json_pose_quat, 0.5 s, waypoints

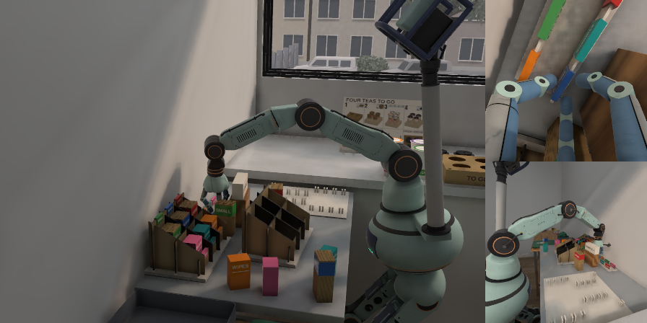R 625 3 45, -2 -14 -99, -98 18 -1, 29, tips 0 -22 146, 19 11 147, -19 11 146. Base. Camera 451 1712 750, 4 -96 -29, -100 -5 1
{"arm": {"position": [0.625, 0.003, 0.045], "rotation": [0.051, 0.640, -0.765, 0.047], "gripper": 0.029, "thumb": [0.000, -0.022, 0.146], "index": [0.019, 0.011, 0.147], "middle": [-0.019, 0.011, 0.146]}, "base": [0.000, 0.000, 0.000]}

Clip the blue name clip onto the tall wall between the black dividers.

{"arm": {"position": [0.626, 0.004, 0.035], "rotation": [0.051, 0.640, -0.765, 0.048], "gripper": 0.027, "thumb": [0.000, -0.020, 0.146], "index": [0.017, 0.010, 0.147], "middle": [-0.017, 0.010, 0.146]}}
